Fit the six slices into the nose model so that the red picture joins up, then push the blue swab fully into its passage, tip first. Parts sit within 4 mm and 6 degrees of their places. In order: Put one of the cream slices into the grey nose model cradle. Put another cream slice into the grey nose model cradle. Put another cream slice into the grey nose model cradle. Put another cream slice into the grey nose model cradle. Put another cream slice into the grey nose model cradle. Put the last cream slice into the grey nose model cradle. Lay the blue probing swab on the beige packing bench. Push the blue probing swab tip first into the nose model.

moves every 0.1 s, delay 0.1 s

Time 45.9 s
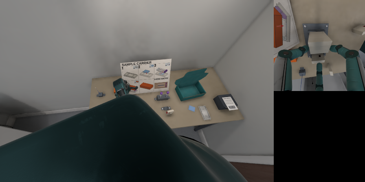C560 R476701346489598485462482410068t500457652i537521653m463521652e499634277 E564560

R525474507501511499500
R536477507501516499500
R544484504500518499500
R548491499500519499500
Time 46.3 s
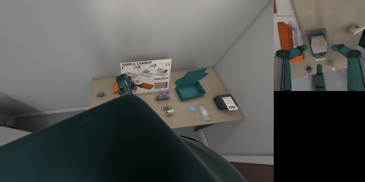C560 R488692349487599488445483418078t500453652i541524653m459524652e504635277 E564560

R547498494500519498500
R545503490500519497500
R543505488501519496500
R542506486501519496500
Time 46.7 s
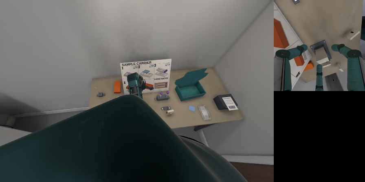C560 R507691346487599492425485436078t500453652i541524653m459524652e510637273 E564560

R541506485501519496500
R541506484502519496500
R542504484503519496500
R543502484503519497500
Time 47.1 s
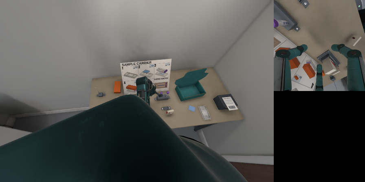C560 R525693340491600498409491459078t500453652i541524653m459524652e515640267 E564560

R544500485503519498500
R544500485503519498500
R543501485502519499500
R541503486502519499500
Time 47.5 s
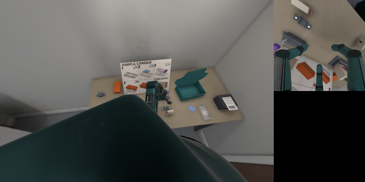C560 R544694334494600505401495486078t500453652i541524653m459524652e520642264 E564560

R540506487503519499500
R538508487503518500500
R536512487503518500500
R532514488502517500500
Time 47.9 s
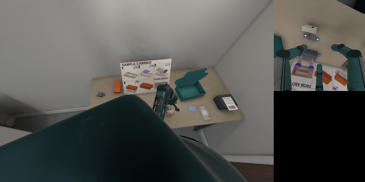C560 R560696329495599511401494512078t500453652i541524653m459524652e525642262 E564560

R523512491501512500500
R515508495501507500500
R507505498501504500500
R503502499
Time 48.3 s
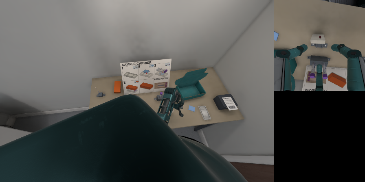C560 R569701325497599513404493528078t500453652i541524653m459524652e527641262 E564560

hold
hold
hold
R501504499
R501508499
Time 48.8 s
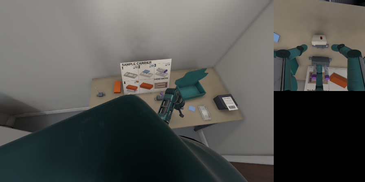C560 R570702325497599514404493529078t500453652i541524653m459524652e527641262 E564560

R501513499500501500500
R501516500t500503500i498499500m502499500
R500517500t500508500i493496500m507496500
R500516499t500512500i490494500m510494500
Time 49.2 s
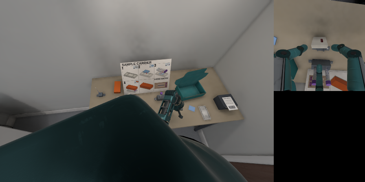C560 R570708325497599514405493530073t500456653i539523653m461523653e528641263 E564560

R500512500t500512500i489494500m510494500
R500508500t500502500i498499500m502499500
R500504500t500505499i493496498m506496498
Rt500509497i488493496m510494496
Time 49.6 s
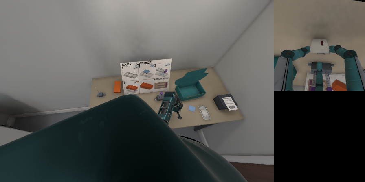C560 R570712325497599514405493529057t500463653i533519653m469518652e528641263 E564560

Rt500512496i485492495m513492495
hold
R500499500t500512497i485491496m506496499
R500495500i485491495
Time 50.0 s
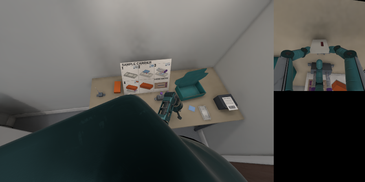C560 R570712325497599514405493529045t500465652i531518652m481511648e528641263 E564560

R499489500500499500500
R495481503499497500500
R491475507499494500500
R484471513498489499500
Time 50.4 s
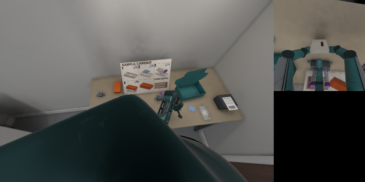C560 R568705327497599513403493525044t500465652i531518652m483510648e527641263 E564560

R477470517496485499500
R471470520496483500500
R468471521496482500500
R466473519496481500500
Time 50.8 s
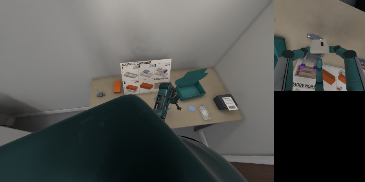C560 R558694333496600508400495506044t500465652i531518652m483510648e525640266 E564560

R463475517497481500500
R460477515498481501500
R458480514498481501500
R455483513498481501500
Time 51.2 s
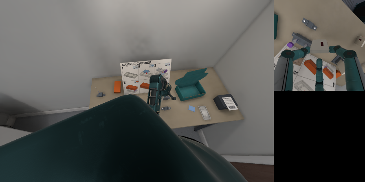C560 R540683340495600501403495475044t500465652i531518652m483510648e519639271 E564560

R453487512499481502500
R451490511500481502500
R449493510500481502500
R447495509501481502500
